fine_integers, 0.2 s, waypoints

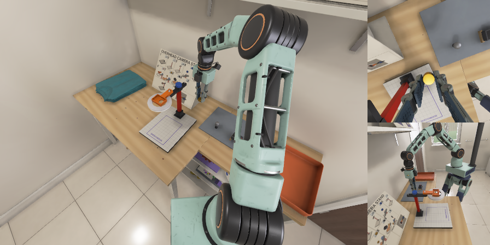R 613 -4 212, 1 0 -100, -76 -65 -1, 25. Base. Camera -4 130 753, 63 -4 -78, -6 -100 0
61343,-381,21185,-28432,13188,-97,2520,0,0,0

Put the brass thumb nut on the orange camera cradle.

60073,4060,25048,-29791,9837,45,0,24,-24,8
